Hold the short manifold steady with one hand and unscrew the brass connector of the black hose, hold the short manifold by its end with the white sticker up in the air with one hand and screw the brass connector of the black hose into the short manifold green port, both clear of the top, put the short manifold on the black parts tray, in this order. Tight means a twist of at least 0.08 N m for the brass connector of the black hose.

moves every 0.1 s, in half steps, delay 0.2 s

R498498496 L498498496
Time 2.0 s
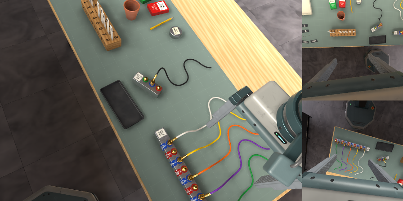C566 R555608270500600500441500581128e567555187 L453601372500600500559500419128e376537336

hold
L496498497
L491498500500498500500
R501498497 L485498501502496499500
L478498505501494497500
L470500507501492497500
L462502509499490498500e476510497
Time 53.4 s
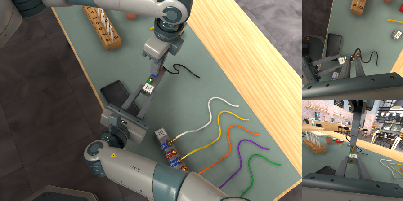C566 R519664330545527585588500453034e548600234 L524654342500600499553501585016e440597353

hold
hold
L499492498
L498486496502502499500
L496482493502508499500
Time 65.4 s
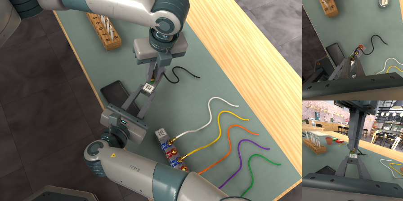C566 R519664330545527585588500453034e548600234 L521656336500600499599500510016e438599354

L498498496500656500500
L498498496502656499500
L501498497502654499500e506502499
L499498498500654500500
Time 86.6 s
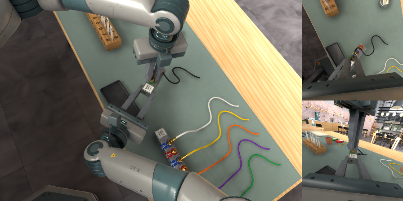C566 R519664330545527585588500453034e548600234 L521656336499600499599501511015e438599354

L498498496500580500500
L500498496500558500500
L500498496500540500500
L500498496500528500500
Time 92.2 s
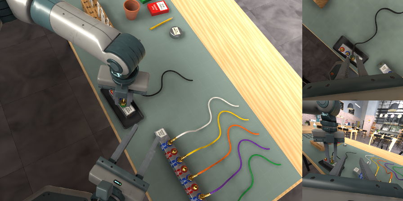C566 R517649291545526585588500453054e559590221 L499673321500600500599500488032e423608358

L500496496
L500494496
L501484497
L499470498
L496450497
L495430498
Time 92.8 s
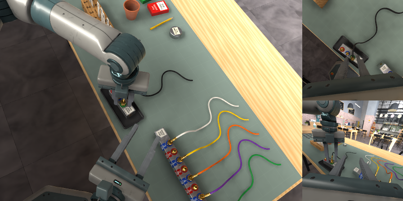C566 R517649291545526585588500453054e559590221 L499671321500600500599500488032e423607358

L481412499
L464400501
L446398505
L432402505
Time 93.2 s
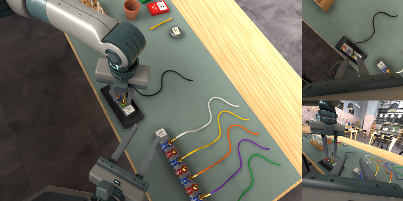C566 R517649291545526585588500453054e559590221 L498661321500600500599500488032e421601358

L432418505
L445438503
L462460502
L479478500
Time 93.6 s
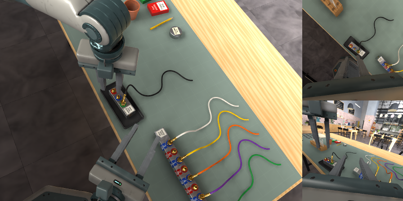C566 R517649291545526585588500453054e559590221 L488646322501600500599499488032e413595359

hold
hold
hold
hold
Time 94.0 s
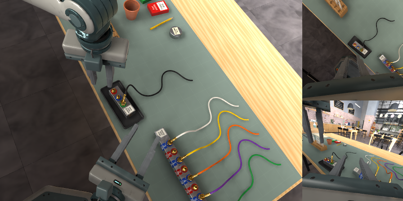C566 R517649291545526585588500453054e559590221 L485643323500600500599500488032e411594359

hold
hold
hold
hold
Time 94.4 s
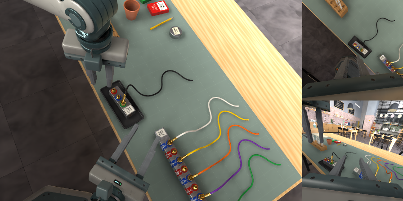C566 R517649291545526585588500453054e559590221 L485642323500600500599500488032e411594359

hold
hold
hold
hold
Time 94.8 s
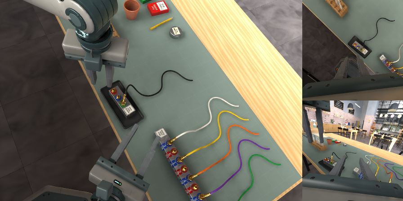C566 R517649291545526585588500453054e559590221 L485642323500600500599500488032e411594359

done
